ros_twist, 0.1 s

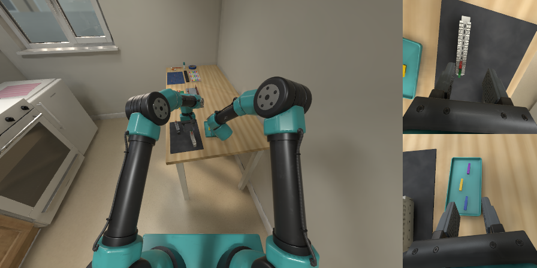R 721 -96 82, 77 11 -63, 23 -97 10, 40. L 715 84 94, -24 -6 -97, -24 97 0, 50. Camera 51 0 704, 71 0 -71, 0 -100 0

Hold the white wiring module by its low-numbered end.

right_twist: {linear: {x: 0.038, y: 0.024, z: -0.045}, angular: {x: 0.31, y: -0.13, z: -0.52}}
right_gripper: {position: 0.040}
left_twist: {linear: {x: 0.005, y: -0.049, z: -0.026}, angular: {x: 0.00, y: 0.00, z: 0.00}}
left_gripper: {position: 0.050}
